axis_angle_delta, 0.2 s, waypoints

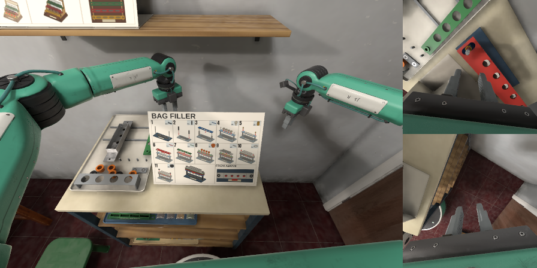R 616 -418 158, 1 0 -100, 53 -85 0, 27. L 716 82 174, -3 1 -100, 55 -83 -2, 35. Base. Camera 137 -8 627, 69 -6 -72, -8 -100 0

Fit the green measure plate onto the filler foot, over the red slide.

right position: 0.0 0.0 0.0
left position: 1.0 3.6 0.8; rotation: 0.03 -0.05 1.00 16.5
base: 0.0 0.0 0.0
